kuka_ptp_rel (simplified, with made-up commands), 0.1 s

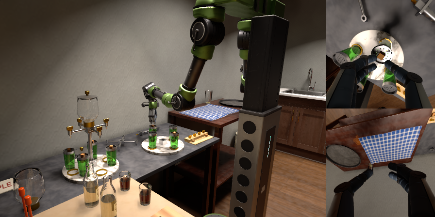R joints 74 30 122 7 -104 -143, 305 -700 494, 50 -4 -87, 9 100 0, 34, tips 0 -26 146, 12 25 147, -12 25 146. L joints -10 17 83 26 -84 132, 562 92 157, -16 10 -98, 46 -87 -17, 17, tips 0 17 145, 12 -17 147, -12 -16 146. Torso joints 770. Base. Camera -514 1117 608, 67 -70 -23, -72 -70 2

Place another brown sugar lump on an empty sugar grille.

R: GRIP(34.4)
L: PTP_REL {A1 -0.47, A2 -0.43, A3 0.83, A4 -0.15, A5 -0.16, A6 0.59}
L: GRIP(28.3)
L: SET_thumb({thumb_x 0.0, thumb_y 9.3, thumb_z 0.1})
L: SET_index({index_x 0.0, index_y -8.1, index_z 0.0})
L: SET_middle({middle_x 0.0, middle_y -8.7, middle_z -0.1})
